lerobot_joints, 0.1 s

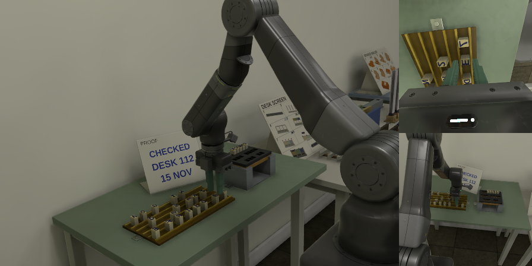R joints 2 53 85 0 42 88, 579 -85 58, 0 0 -100, -100 0 0, 27. Torso joints 504. Base. Camera -202 784 609, 66 -69 -30, -73 -68 -6
{"j1.pos": 2.1, "j2.pos": 53.1, "j3.pos": 84.6, "j4.pos": -0.2, "j5.pos": 42.1, "j6.pos": 88.3, "grip.pos": 24, "t1.pos": 503.6, "forward.pos": 0.0, "left.pos": 0.0, "turn_left.pos": 0.0}

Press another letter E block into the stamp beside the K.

{"j1.pos": 2.2, "j2.pos": 53.4, "j3.pos": 84.5, "j4.pos": 0.0, "j5.pos": 41.9, "j6.pos": 88.0, "grip.pos": 24, "t1.pos": 503.6, "forward.pos": 0.0, "left.pos": 0.0, "turn_left.pos": 0.0}
